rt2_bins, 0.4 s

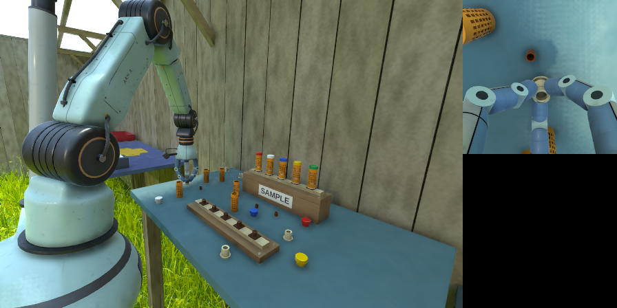R 355 240 41, 0 0 -100, 49 87 0, 11, tips 0 -12 145, 13 6 145, -13 7 145. Base. Camera -57 -517 346, 64 74 -22, 76 -65 2

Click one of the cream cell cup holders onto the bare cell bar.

0 124 55 145 128 128 128 223 128 128 128 128 128 128 128 128 128 128 128 128
